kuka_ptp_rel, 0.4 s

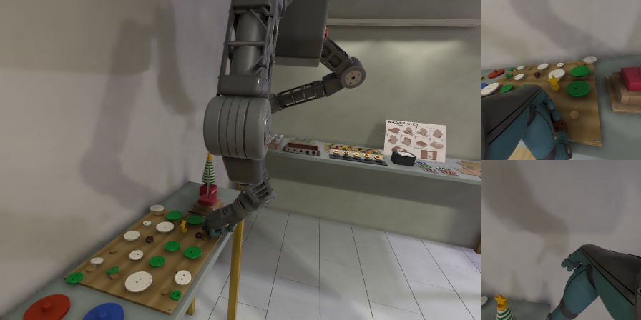R joints -65 22 20 130 93 -20 -32, 259 -304 266, 31 52 -79, 95 -20 24, 96, tips 15 -12 123, 21 106 124, 4 106 125, -13 107 122. L joints -3 34 -88 88 -48 -67 150, 153 117 -4, 17 -30 -94, -87 -49 0, 10, tips 17 -28 106, 18 -63 107, 6 -44 71, -10 -40 63. Torso joints 767. Base. Camera -83 799 479, 24 -92 -30, -96 -27 7

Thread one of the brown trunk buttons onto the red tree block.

R: PTP_REL {A1 0.12, A2 -0.01, A3 -0.06, A4 -0.13, A5 0.05, A6 -0.01, A7 -0.11}
L: PTP_REL {A1 0.12, A2 2.90, A3 -0.33, A4 6.61, A5 1.18, A6 -2.69, A7 -2.75}
L: GRIP(7.4)
L: SET_thumb({thumb_x 0.1, thumb_y 4.9, thumb_z 2.0})
L: SET_index({index_x 0.2, index_y -5.2, index_z 3.2})
L: SET_middle({middle_x 0.0, middle_y -0.1, middle_z -2.5})
L: SET_ring({ring_x 0.0, ring_y 0.0, ring_z -2.5})
